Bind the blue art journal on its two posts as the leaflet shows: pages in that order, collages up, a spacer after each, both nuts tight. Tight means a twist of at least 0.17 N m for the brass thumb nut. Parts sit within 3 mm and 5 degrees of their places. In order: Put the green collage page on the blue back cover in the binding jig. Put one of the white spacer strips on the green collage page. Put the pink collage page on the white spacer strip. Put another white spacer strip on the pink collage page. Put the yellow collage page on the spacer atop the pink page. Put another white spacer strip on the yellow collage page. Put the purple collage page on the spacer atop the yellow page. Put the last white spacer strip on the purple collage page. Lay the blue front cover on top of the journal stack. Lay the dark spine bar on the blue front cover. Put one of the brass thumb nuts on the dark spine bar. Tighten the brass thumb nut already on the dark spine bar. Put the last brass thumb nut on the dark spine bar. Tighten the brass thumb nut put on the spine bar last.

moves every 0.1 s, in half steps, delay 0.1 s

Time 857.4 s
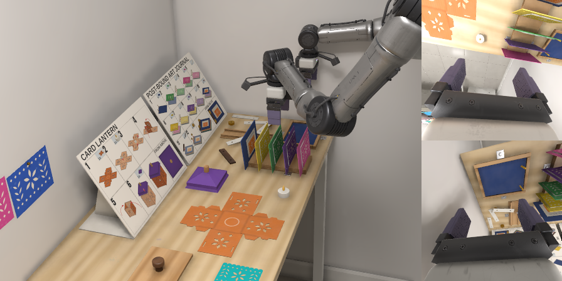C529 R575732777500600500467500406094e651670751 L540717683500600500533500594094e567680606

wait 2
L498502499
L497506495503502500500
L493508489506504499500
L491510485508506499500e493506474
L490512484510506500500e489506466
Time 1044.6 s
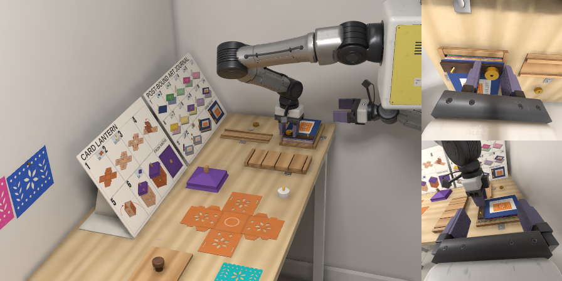C529 R597748755406506535535500594094e710749696 L555769755500600500410500544040e506677709

L489468514500484500500
L480486525500470500506
L477498528500464500500
L476500530500464500500
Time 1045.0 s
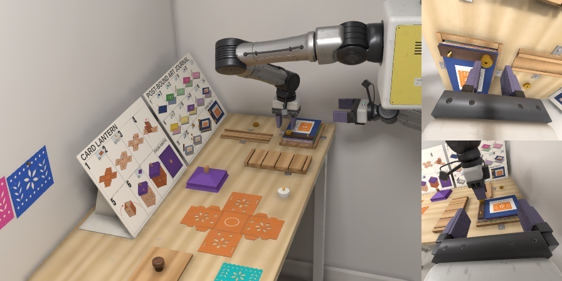C529 R597748755406506535535500594094e710749696 L551765759500600500404500527040e505675709

L476502530500464500500
L476502530500462500500
L476502530500464500500
L476500530500464500500
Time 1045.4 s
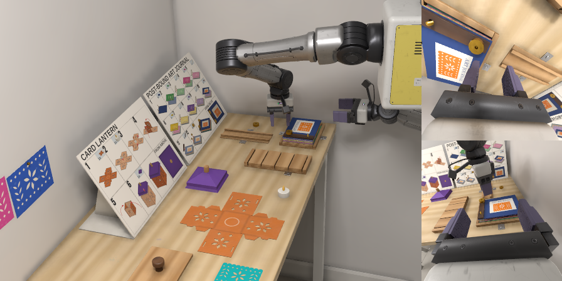C529 R597748755406506535535500594094e710749695 L546765766500600499400500499046e506676710

L476500530502464501500
L475500528502464501500
L476502527500464500500
L477502528500464500500
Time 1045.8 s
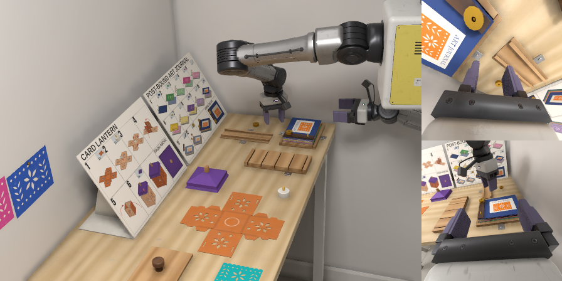C529 R597748755406506535535500594094e710749695 L541765772500600500404500472046e506677711

L476500530500464500500e504502511
L476500530500464500500e506504515
L476500530502462501500
L476502530502462501500
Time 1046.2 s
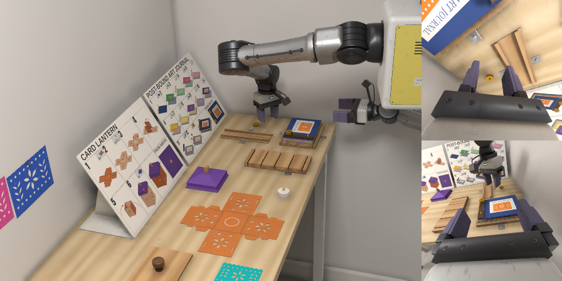C529 R597748755406506535535500594094e710749695 L536766779500600500416500446046e507679714

L476502530500464500500
L476500530500464500500
L476500530500464500500
L475500528500464500500
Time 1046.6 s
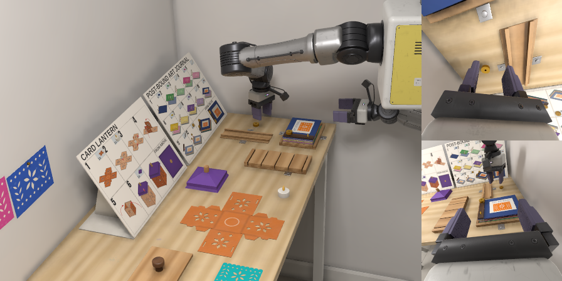C529 R597748755406506535535500594094e710749695 L530766785500600500434500425046e509681716

L477502528500464500500
L477502528500464500500
L477500528502466501500
L480502525502470501500
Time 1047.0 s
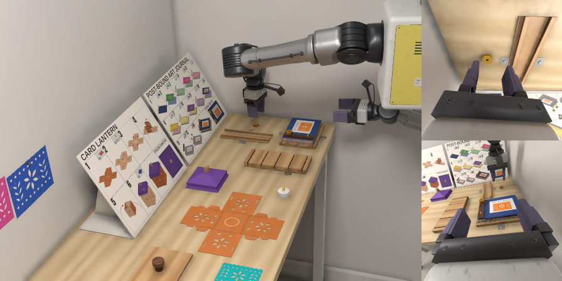C529 R597748755406506535535500594094e710749695 L525766791500600500457500410046e511684719

L486512514500480500500
L494522508500490500500
L499516502
hold
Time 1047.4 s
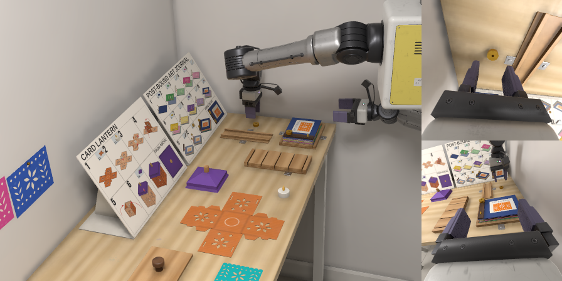C529 R597748755406506535535500594094e710749695 L524769794500600500466500406046e513686721

L498500499
hold
hold
hold
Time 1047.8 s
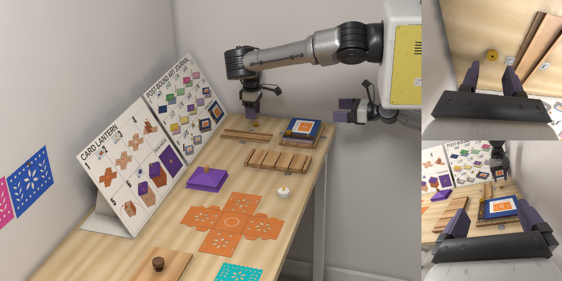C529 R597748755406506535535500594094e710749696 L523769793500600500466500406046e513686721

hold
L506516499500500500496
L513532497
L517542495
L514540496
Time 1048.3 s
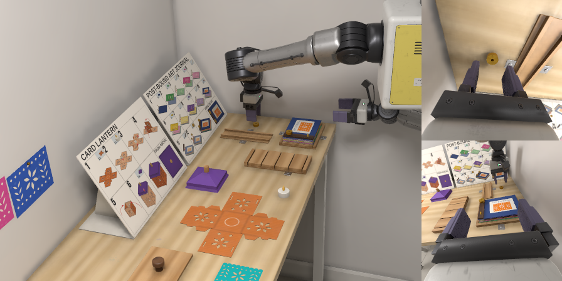C529 R597748755406506535535500594094e710749696 L525774793500600500466500406042e514689722

L505532497
L501522498
L500510500
L500504500
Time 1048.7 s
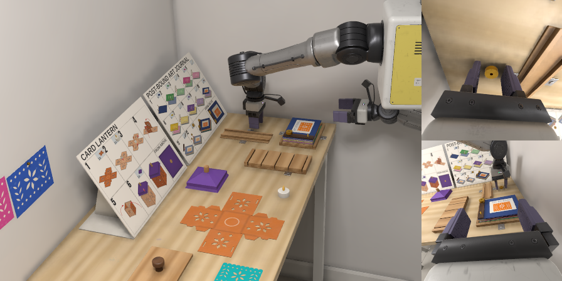C529 R597748755406506535535500594094e710749696 L526780792500600500466500406042e516692723

hold
L500500500500500500460
L500500500500500500460
L500500500500500500460
hold
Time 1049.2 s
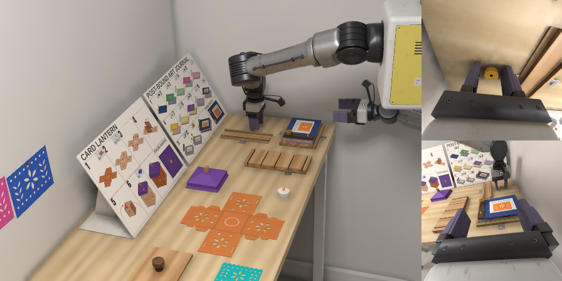C529 R597748755406506535535500594094e710749696 L526780792500600500466500406041e516692723

L500500500500500500460
hold
hold
hold
